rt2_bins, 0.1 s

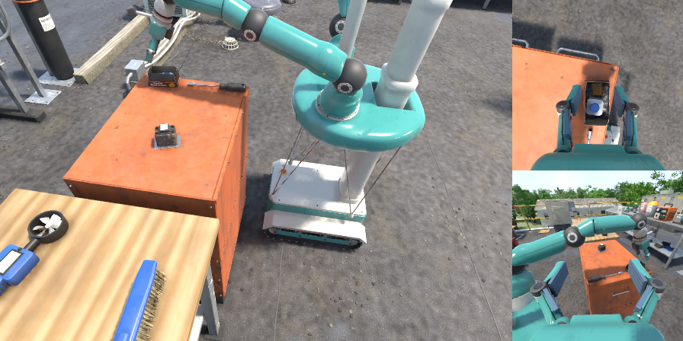R 404 -121 1174, 27 96 -7, 96 -27 2, 96. L 756 127 968, 44 7 -90, 15 -99 0, 55. Camera 254 1102 1496, 6 -67 -74, -99 -14 5

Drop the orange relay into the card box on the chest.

0 128 128 128 128 128 128 0 123 129 143 128 128 128 19
